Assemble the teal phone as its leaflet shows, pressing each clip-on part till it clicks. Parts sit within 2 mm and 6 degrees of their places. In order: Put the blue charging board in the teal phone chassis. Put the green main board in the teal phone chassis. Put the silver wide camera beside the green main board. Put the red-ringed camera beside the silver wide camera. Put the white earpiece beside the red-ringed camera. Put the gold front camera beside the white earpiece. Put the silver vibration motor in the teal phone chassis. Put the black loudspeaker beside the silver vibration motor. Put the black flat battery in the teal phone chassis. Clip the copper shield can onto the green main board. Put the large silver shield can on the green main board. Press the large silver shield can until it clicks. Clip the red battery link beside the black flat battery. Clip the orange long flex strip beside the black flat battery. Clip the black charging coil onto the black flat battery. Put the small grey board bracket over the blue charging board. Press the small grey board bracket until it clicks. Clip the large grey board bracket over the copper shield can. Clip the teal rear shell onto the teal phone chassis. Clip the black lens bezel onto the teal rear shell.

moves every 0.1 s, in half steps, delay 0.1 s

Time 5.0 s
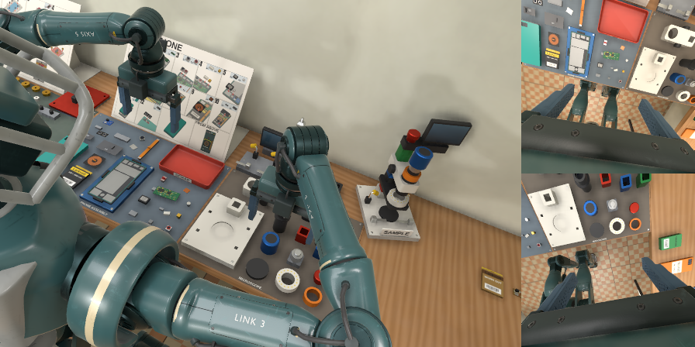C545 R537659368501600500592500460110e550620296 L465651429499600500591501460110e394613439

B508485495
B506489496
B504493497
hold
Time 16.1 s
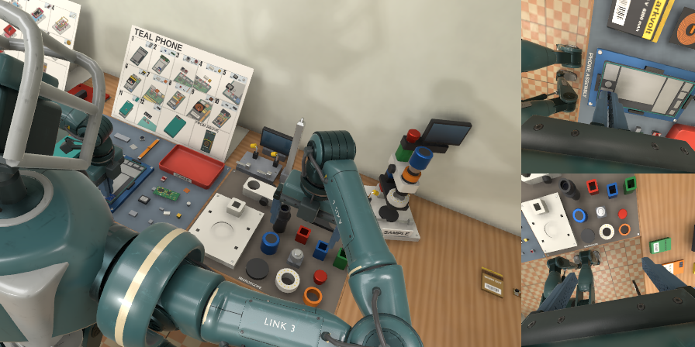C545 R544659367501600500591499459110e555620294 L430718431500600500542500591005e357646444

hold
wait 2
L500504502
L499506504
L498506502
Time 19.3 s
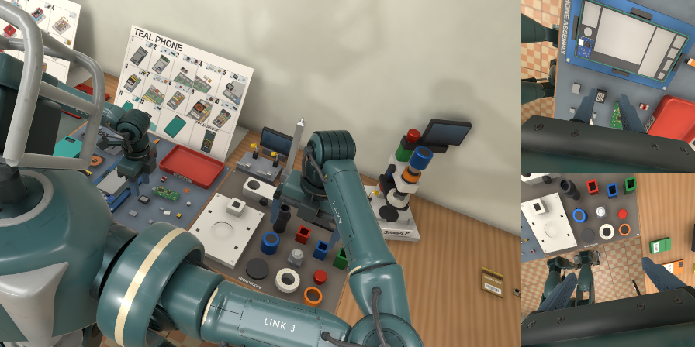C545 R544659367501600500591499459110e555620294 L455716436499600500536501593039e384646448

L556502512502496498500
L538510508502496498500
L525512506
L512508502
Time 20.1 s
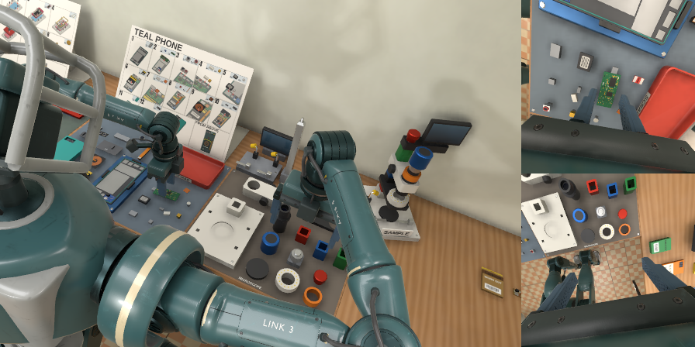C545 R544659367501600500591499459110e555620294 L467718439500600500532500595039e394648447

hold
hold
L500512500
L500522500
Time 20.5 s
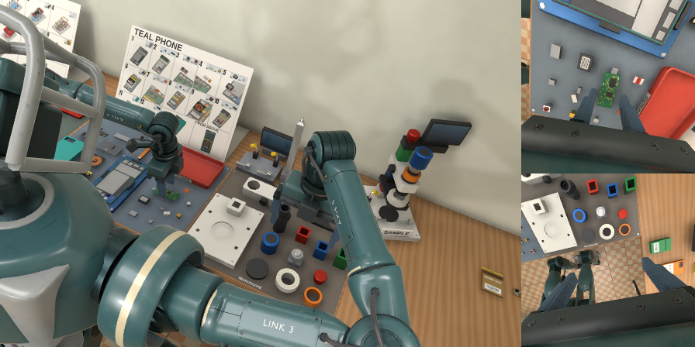C545 R544659367501600500591499459110e555620294 L467719439500600500532500595039e394648447

L500522500
L500516500
L500510500
L500506500
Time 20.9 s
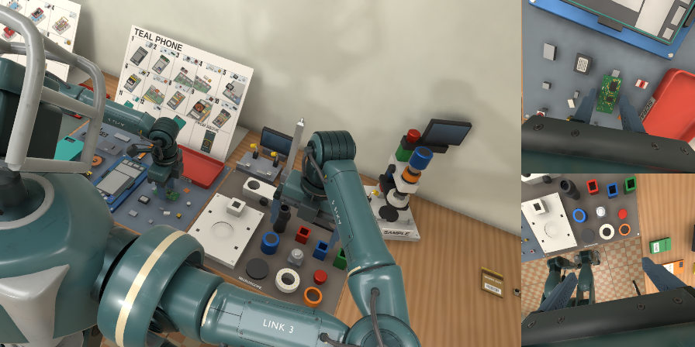C545 R544659367501600500591499459110e555620294 L467722439500600500532500595039e394650447

L500504500
hold
hold
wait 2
L500500500500500500486
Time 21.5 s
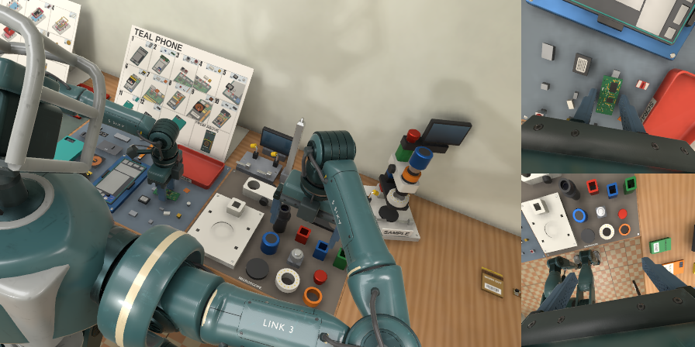C545 R544659367501600500591499459110e555620294 L467723439500600500532500595039e394651447

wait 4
L500500500500500500494
hold
hold
L500490500
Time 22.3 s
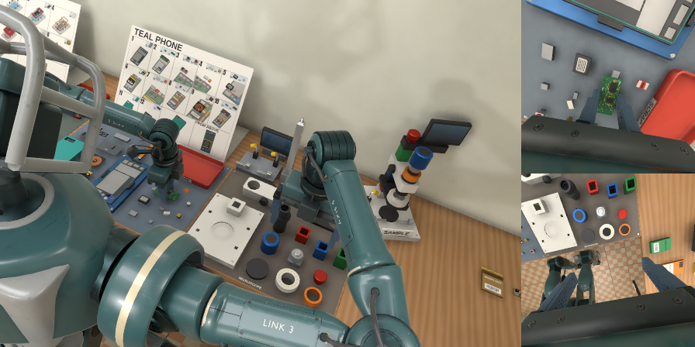C545 R544659367501600500591499459110e555620294 L467723439500600500532500595029e394651447

L498478500
L487470508
L472468516500502500500
L454478527500506498500
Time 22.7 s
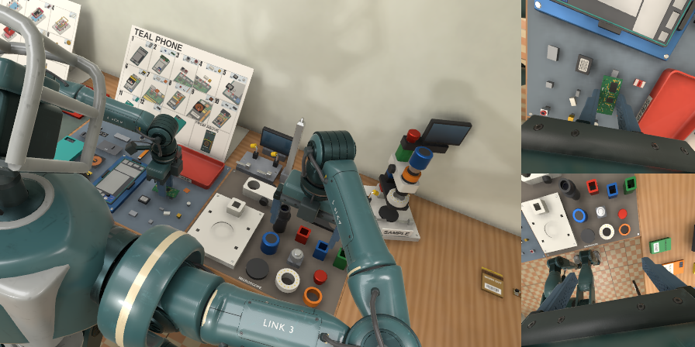C545 R544659367501600500591499459110e555620294 L465718440500600500533500595029e390647447

L437494536500508498500
L422500544498508498500
L416500549498508500500
L426500544500508500500
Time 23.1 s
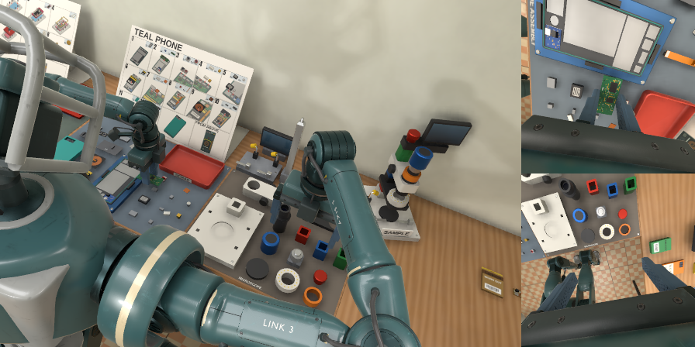C545 R544659367501600500591500459110e555620294 L450716449501600499538500593029e373647447

L439502536500506500500
L457508525500504500500
L474514516500504500500
L487516508
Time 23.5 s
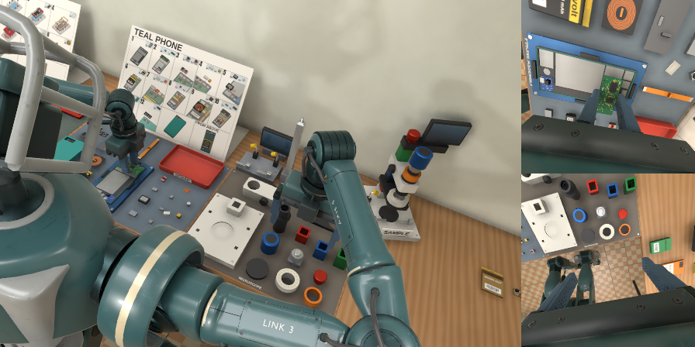C545 R544659367501600500591499459110e555620294 L438717456502600499542500591029e364647446

L496514501
hold
hold
hold
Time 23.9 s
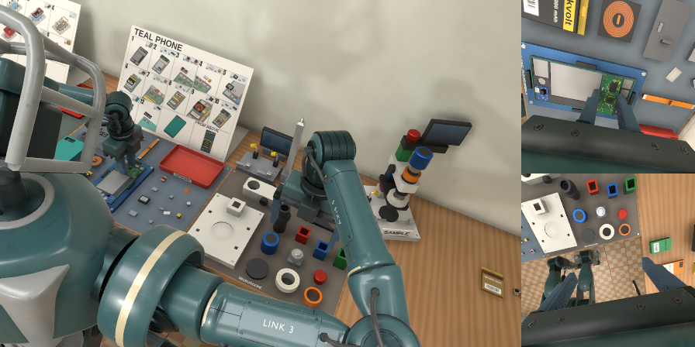C545 R544659367501600500591499459110e555620294 L437719456501600499543500590029e363648446

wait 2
L500502500
L500506500
L500506498
L500504500
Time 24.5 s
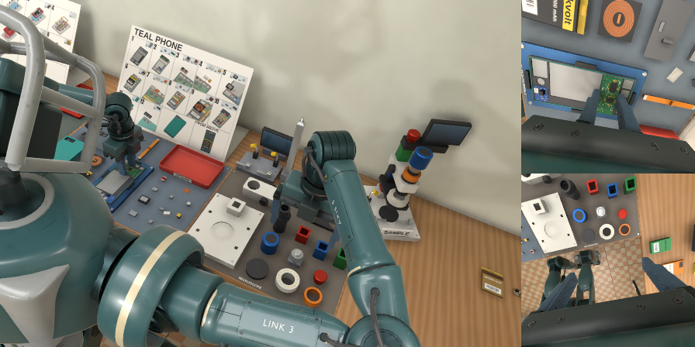C545 R544659367501600500591499459110e555620294 L437720456501600499543500590029e364648446

L501502504
L499500506
L499500506
hold
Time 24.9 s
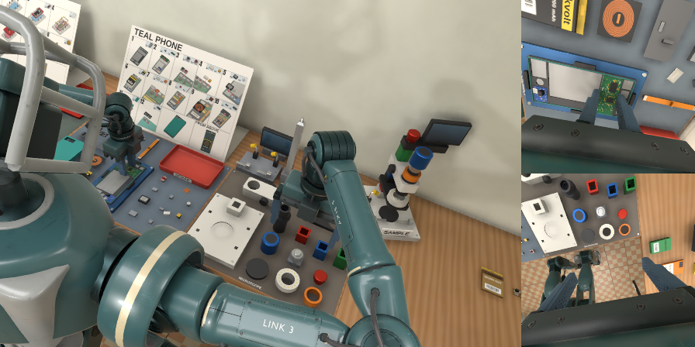C545 R544659367501600500591499459110e555620294 L437720456501600499543501590029e364648446

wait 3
L500500502
L500500500502500500510
L502500500500500500504
hold
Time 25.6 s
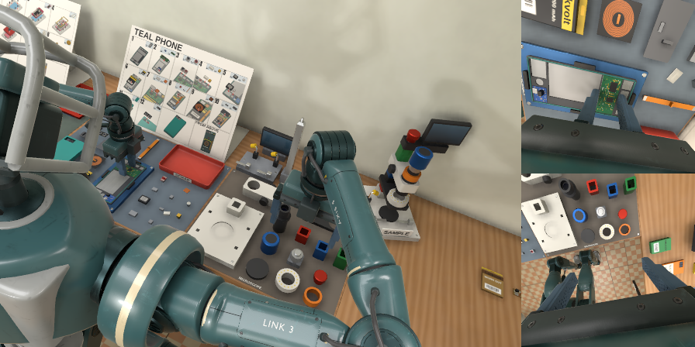C545 R544659367501600500591499459110e555620294 L437720456501600499542500591037e364648446

hold
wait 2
L500492500
L498482502
L500478514500494500500
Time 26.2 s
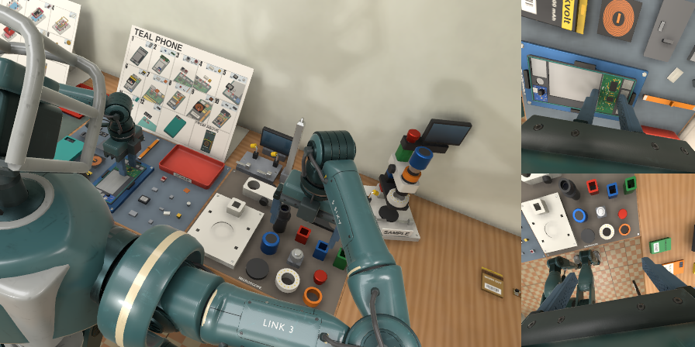C545 R544659367501600500591499459110e555620294 L437719456501600499542501591033e364647446

L502484528500484500491e509486503
L505492546500476500500
L505496562502468502500
L505500574500462502500
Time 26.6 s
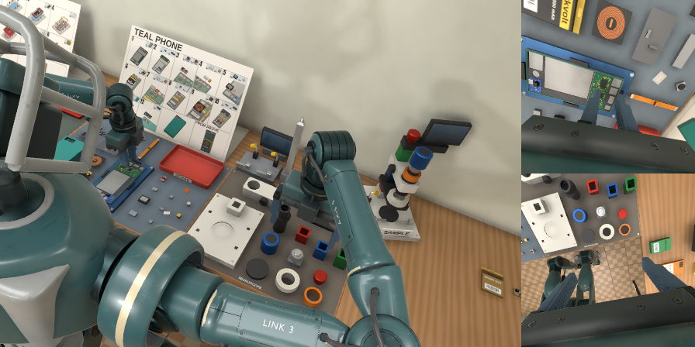C545 R544659367501600500591499459110e555620294 L438716464501600499529500596024e366646446

L506502582500458500500
L507500588502456502500
L507500586502456502500
L507500572500462502500
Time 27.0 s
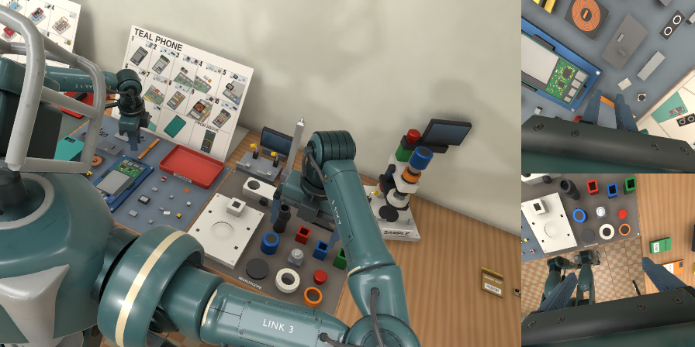C545 R544659367501600500591499459110e555620294 L440716483500600500497500600024e376647448

L505502558500470502500
L504506540502478500500
L502510526502486500500
L500506514
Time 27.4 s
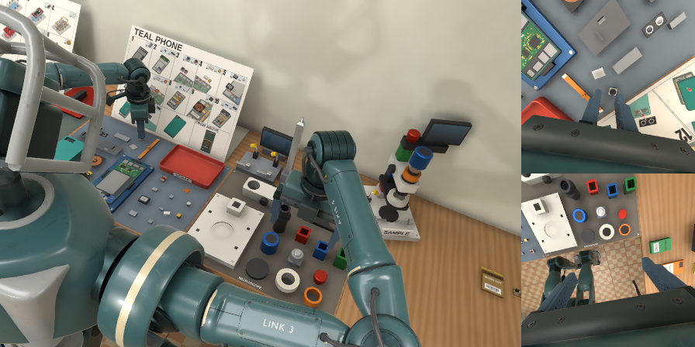C545 R544659367501600500591499459110e555620294 L441717494500600500476500597024e383649448

L501502504500498500500
hold
hold
hold
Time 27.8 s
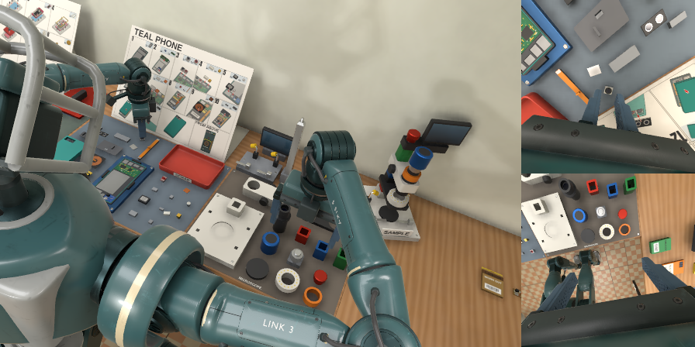C545 R544659367501600500591499459110e555620294 L441718495500600500474500597024e384649448

L500514500
L500526500
L500526500
L500518502
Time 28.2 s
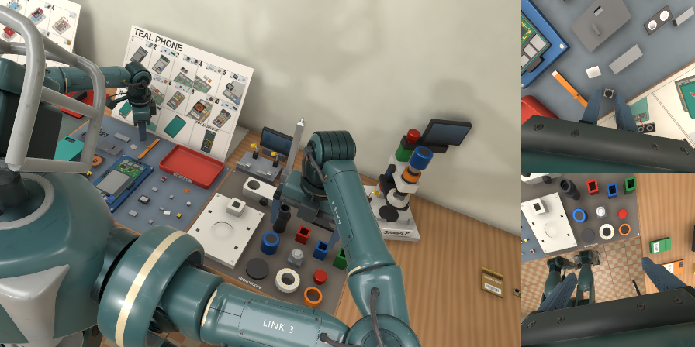C545 R544659367501600500591499459110e555620294 L441722495499600500474500597024e384651447

L500510500
L500506500
hold
hold
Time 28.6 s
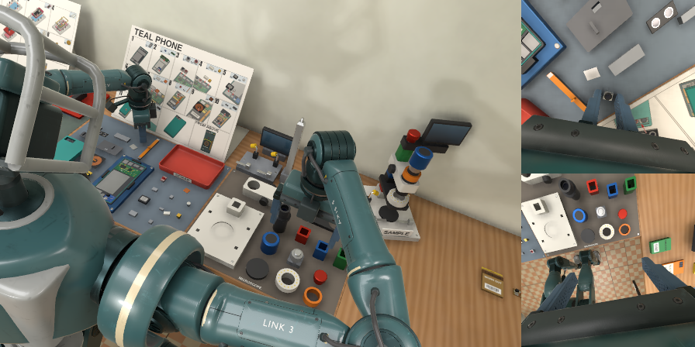C545 R544659367501600500591499459110e555620294 L441724495499600500474500597024e385652447

L500500500500500500486
hold
hold
hold
hold
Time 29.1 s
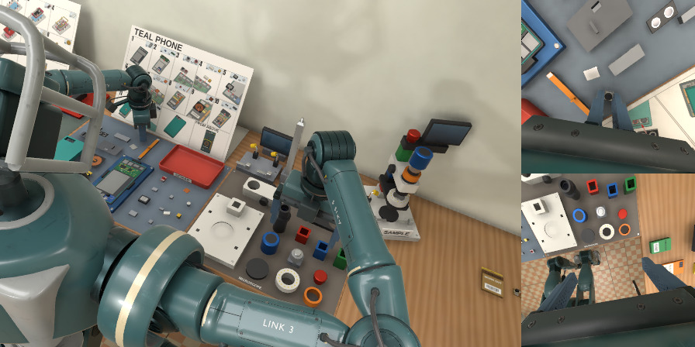C545 R544659367501600500591499459110e555620294 L441723495499600500474500597014e385652447

L500500500500500500495
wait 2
L500490500
L499480496500502500500
L498468484500510500500
L494464471500520500500
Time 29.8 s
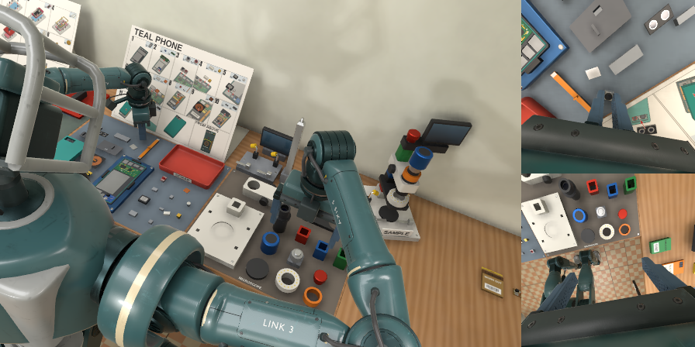C545 R544659367501600500591499459110e555620294 L440719494499600500478500597014e383650448

L491472453500532500500
L486484437500542500500
L484492421500550500500
L483498416498554500500
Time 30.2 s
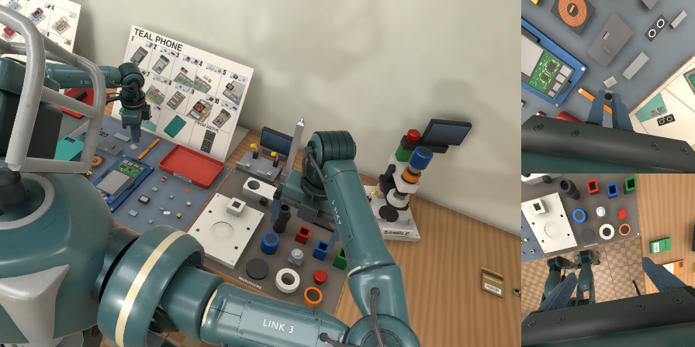C545 R544659367501600500591499459110e555620294 L438715480500600501508499600014e371647447

L484500423498550500500e461488494
L486502437498542500500
L491508457498528500500
L494514473498518500500
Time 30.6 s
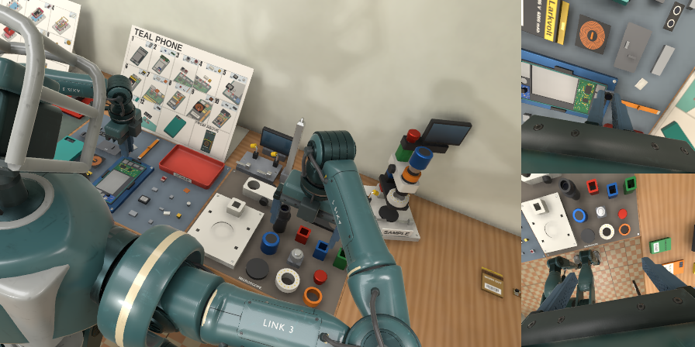C545 R544659367501600500591499459110e555620294 L435716466500600500539500592014e364645446

L498516486
L499514496500502500500
L500508500
hold
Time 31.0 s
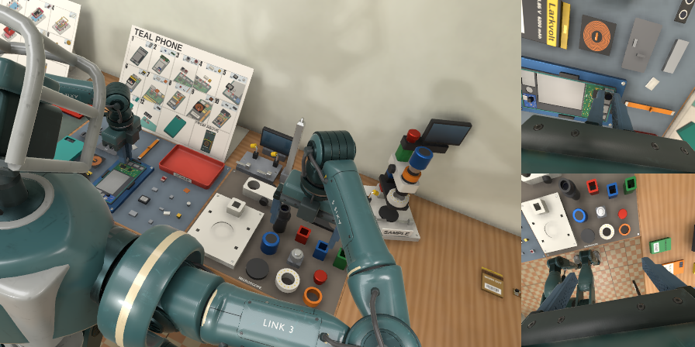C545 R544659367501600500591499459110e555620294 L434718465500600500542500591014e363646446

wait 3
L500502500
L502506498
L502506498
L500504500
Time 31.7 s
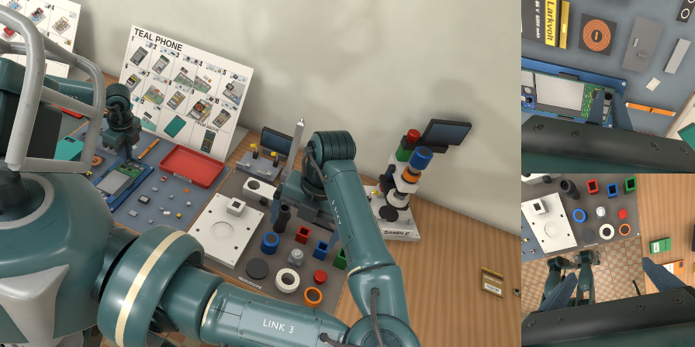C545 R544659367501600500591499459110e555620294 L434719464500600500542500591014e364647446

L498504502
L499504504
L499502504
hold
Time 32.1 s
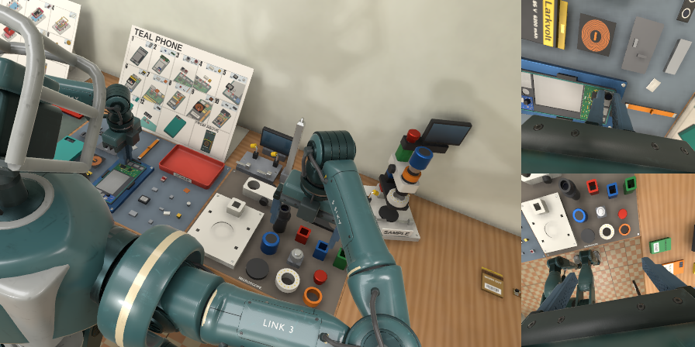C545 R544659367501600500591499459110e555620294 L434720465500600499542501591014e364647446

hold
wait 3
L500502500502500500510
L500502500502500500506
L500500500500500500500
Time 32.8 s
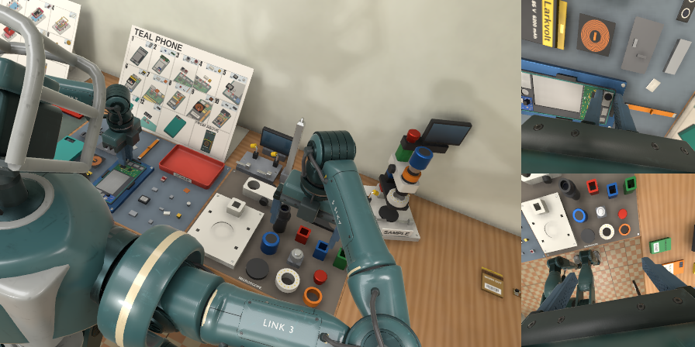C545 R544659367501600500591499459110e555620294 L434720465500600500542500591020e363647446

hold
hold
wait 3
L502490500
L502482498
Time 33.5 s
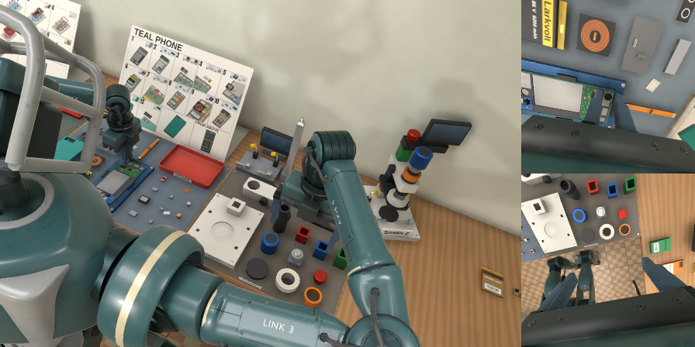C545 R544659367501600500591499459110e555620294 L434720465500600500542500591020e363647446

L508480487
L518484471500500500503
L532490455
L544496441
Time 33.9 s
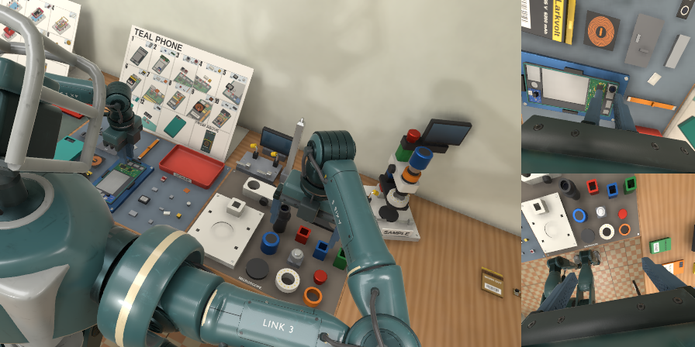C545 R544659367501600500591499459110e555620294 L437716460500600500542500591023e365645446

L552500427
L556502417
L558500414
L558500416
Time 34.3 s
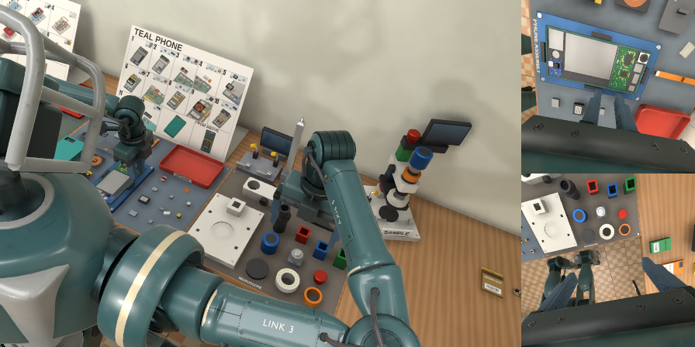C545 R544659367501600500591499459110e555620294 L449716444500600500542500591023e376646448

L560500416e573498501
L560500416
L560500414
L556500417
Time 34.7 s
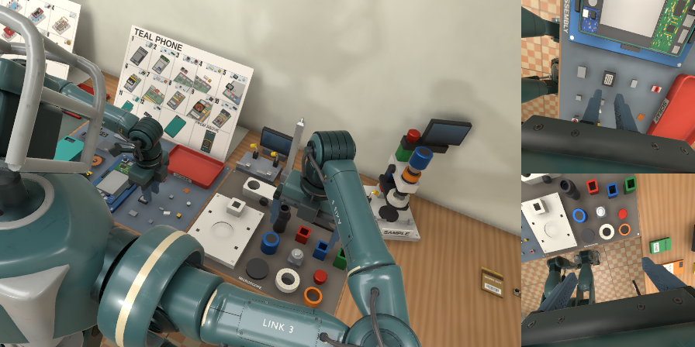C545 R544659367501600500591499459110e555620294 L462716425500600500542500591023e394647447

L548500430
L540500443
L528504459
L516508475
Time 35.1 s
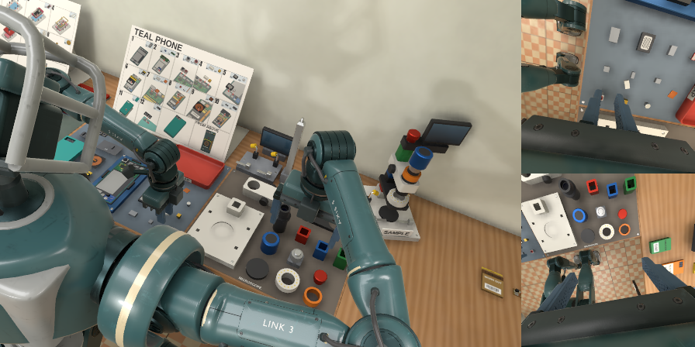C545 R544659367501600500591499459110e555620294 L472716410500600500542500591023e407648444

L508506489
L504502497500502500500
hold
hold
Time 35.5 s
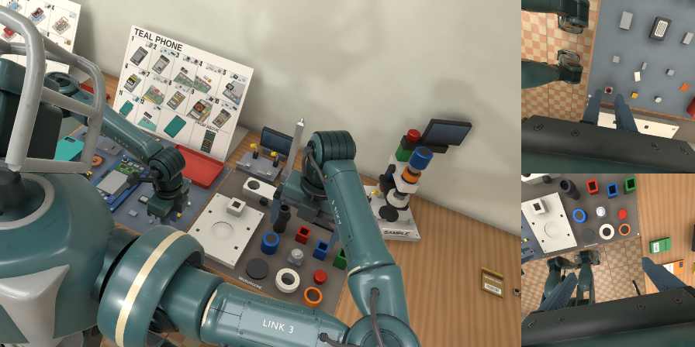C545 R544659367501600500591499459110e555620294 L474717408500600500543500590023e408649443

hold
L498510500
L498520500
L500522500
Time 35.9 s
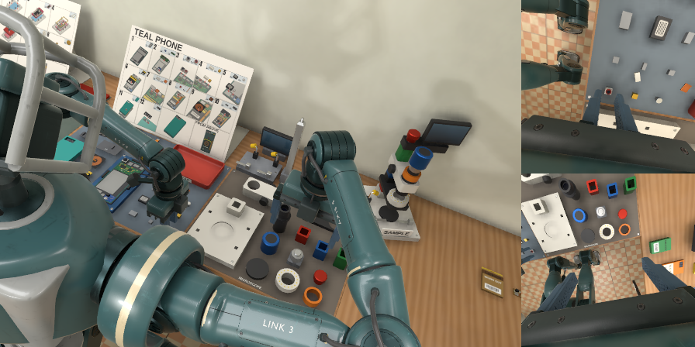C545 R544659367501600500591499459110e555620294 L473719408500600500543500590023e408650443

L502518500
L500512500
hold
L500502500
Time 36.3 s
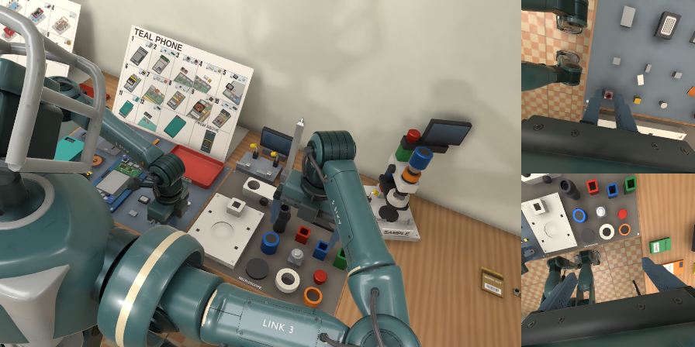C545 R544659367501600500591499459110e555620294 L473722408500600500543500590023e408652443

L500500500500500500486
L500500500
hold
hold
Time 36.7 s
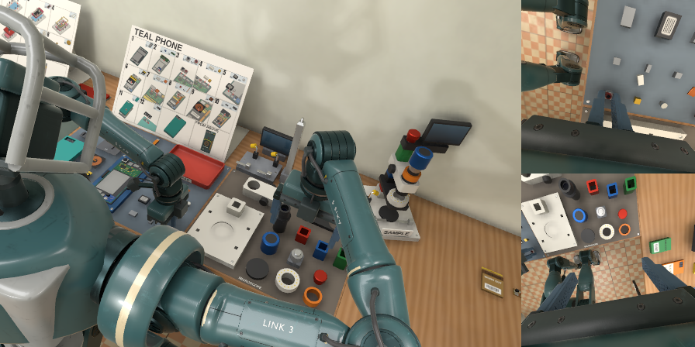C545 R544659367501600500591499459110e555620294 L473722408500600500543500590012e408652443

hold
L500500500500500500496
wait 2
L500490500
L498480502
L492470513
L484466527
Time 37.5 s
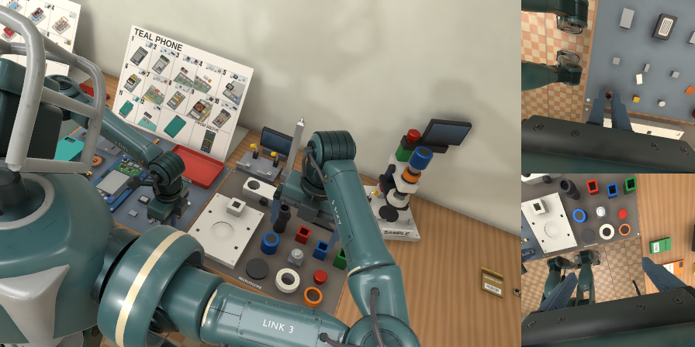C545 R544659367501600500591499459110e555620294 L473719408500600500543500590012e407650444

L472474543
L462490558
L454498570
L449500578
